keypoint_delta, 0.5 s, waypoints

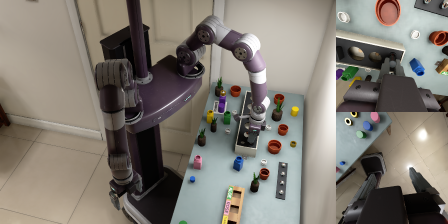R -202 1156 719, 0 100 0, -71 0 -70, 94. L 329 1308 1114, -6 100 2, -25 0 -97, 17. Base. Camera 2210, -3 71 71, 100 5 0

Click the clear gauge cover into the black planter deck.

R500500500 L498502501507499514499499482
